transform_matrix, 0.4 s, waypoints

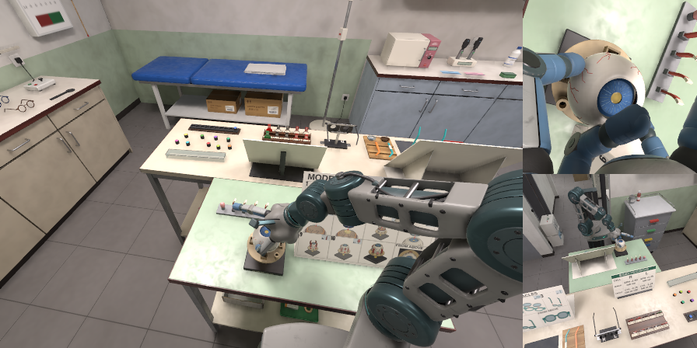R 376 219 137, 16 41 -90, 94 -33 2, 77, tips 0 -47 157, 126 0 136, 0 49 158, 24 0 99. Base. Camera 21 177 733, 71 12 -69, 17 -99 0
matrix: 0.290 0.943 0.162 0.376 0.847 -0.332 0.415 0.219 0.445 0.017 -0.895 0.137; gripper: 0.077; thumb: 0.000 -0.047 0.157; index: 0.126 0.000 0.136; middle: 0.000 0.049 0.158; ring: 0.024 0.000 0.099
base: 0.000 0.000 0.000

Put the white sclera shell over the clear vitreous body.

matrix: 0.290 0.943 0.163 0.376 0.847 -0.332 0.415 0.219 0.445 0.018 -0.895 0.137; gripper: 0.104; thumb: 0.000 -0.065 0.156; middle: 0.000 0.061 0.158
